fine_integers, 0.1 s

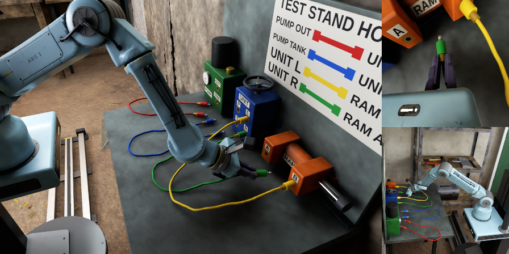R 674 -352 44, 78 -30 -55, -36 -93 0, 9. Base. Camera 372 -733 551, 27 75 -60, 93 -36 -2
67366,-35215,4381,25749,-4716,13936,917,0,0,0

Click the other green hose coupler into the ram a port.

66761,-33856,5016,26511,-3000,14355,0,-3,1,1
